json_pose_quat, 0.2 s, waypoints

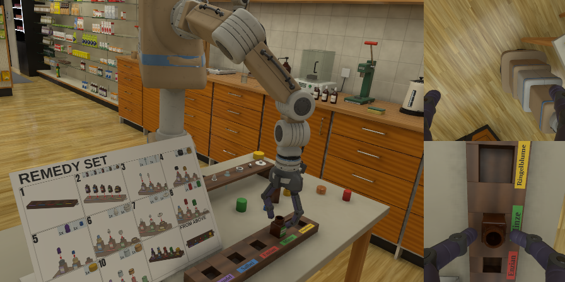R 215 -611 72, 1 0 -100, 50 -87 1, 38, tips 0 -29 145, 0 26 146. L 344 322 418, 0 0 -100, 0 -100 0, 126, tips 0 75 146, 0 -74 147. Base. Camera -167 -1325 547, 24 91 -33, 97 -23 6
{"right": {"position": [0.215, -0.611, 0.072], "rotation": [0.001, 0.966, 0.257, 0.007], "gripper": 0.038, "thumb": [0.000, -0.029, 0.145], "index": [0.000, 0.026, 0.146]}, "left": {"position": [0.344, 0.322, 0.418], "rotation": [0.000, -1.000, -0.001, 0.001], "gripper": 0.126, "thumb": [0.000, 0.075, 0.146], "index": [0.000, -0.074, 0.147]}, "base": [0.000, 0.000, 0.000]}

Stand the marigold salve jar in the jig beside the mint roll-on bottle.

{"right": {"position": [0.218, -0.605, 0.104], "rotation": [0.000, 0.963, 0.270, 0.007], "gripper": 0.062, "thumb": [0.000, -0.040, 0.145], "index": [0.000, 0.039, 0.147]}}
